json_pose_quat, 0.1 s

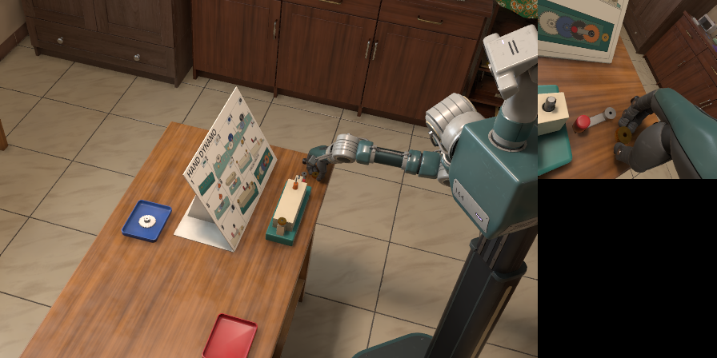R 171 -562 15, 1 -1 -100, 10 -100 1, 21, tips 15 29 124, 24 65 125, 7 64 125, -11 43 56, -22 42 51. Base. Camera 969 752 1481, -31 -64 -70, -92 38 6
{"arm": {"position": [0.171, -0.562, 0.015], "rotation": [0.006, 0.999, 0.049, 0.003], "gripper": 0.021, "thumb": [0.015, 0.029, 0.124], "index": [0.024, 0.065, 0.125], "middle": [0.007, 0.064, 0.125], "ring": [-0.011, 0.043, 0.056], "little": [-0.022, 0.042, 0.051]}, "base": [0.000, 0.000, 0.000]}

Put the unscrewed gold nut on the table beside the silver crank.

{"arm": {"position": [0.171, -0.562, 0.016], "rotation": [0.005, 0.999, 0.051, 0.003], "gripper": 0.027, "thumb": [0.015, 0.025, 0.124], "index": [0.024, 0.067, 0.125], "middle": [0.007, 0.067, 0.125], "ring": [-0.011, 0.043, 0.055]}}
